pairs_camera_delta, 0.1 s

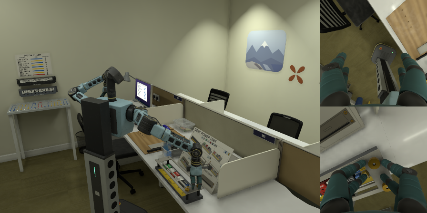R 206 454 1386, 2 96 28, -2 28 -96, 31, tips 18 -24 131, 19 24 131, -19 23 131, -19 -23 131. L -458 -50 2117, 2 96 29, 97 6 -25, 112, tips 19 66 131, 19 -66 131, -19 -66 131, -19 66 131. Base. Camera 1672, -2 -96 -28

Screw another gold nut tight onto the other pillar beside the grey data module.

R: position x=+4 y=+3 z=-12 rotation rx=-0.8 ry=-38.8 rz=-11.5 grip=-1 thumb thumb_x=+0 thumb_y=+0 thumb_z=+0 index index_x=+0 index_y=+0 index_z=+0 middle middle_x=+0 middle_y=+1 middle_z=+0 ring ring_x=+0 ring_y=-1 ring_z=+0 | L: position x=+0 y=+0 z=+0 | base forward=+0 left=+0 turn_left=+0.0
